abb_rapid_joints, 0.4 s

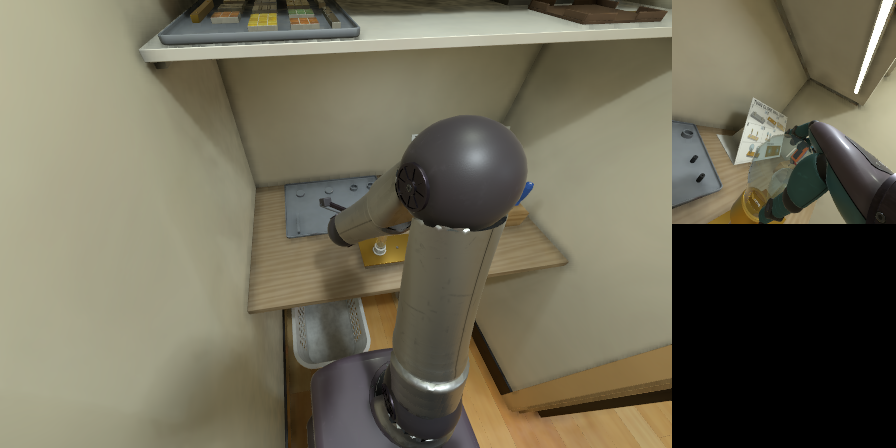R joints -5 19 8 126 74 -64 -36, 522 -88 1095, 40 -47 -79, 51 -60 62, 96, tips 14 -14 122, 21 107 124, 4 102 126, -12 99 122, -28 97 106. Torso joints 729. Base. Camera 19 142 1612, 65 -10 -75, -15 -99 0
MoveAbsJ [-4.8,19.4,8.3,125.9,74.1,-64.4,-35.6], vmax, fine, tool0;
g_MoveTo 96.0;
Set_thumb [14.4,-14.0,122.1];
Set_index [21.5,107.4,123.6];
Set_middle [3.8,101.6,125.5];
Set_ring [-12.0,98.6,122.0];
Set_little [-27.8,97.2,106.0];
Set_torso [729.1];
Set_base [0.0,0.0,0.0];

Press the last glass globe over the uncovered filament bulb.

MoveAbsJ [-4.0,25.7,9.2,126.8,70.3,-67.3,-28.6], vmax, fine, tool0;
g_MoveTo 88.5;
Set_thumb [13.2,17.1,126.2];
Set_index [20.4,93.0,128.1];
Set_middle [4.5,93.2,126.4];
Set_ring [-11.1,93.7,122.7];
Set_little [-28.0,98.7,105.3];
Set_torso [730.1];
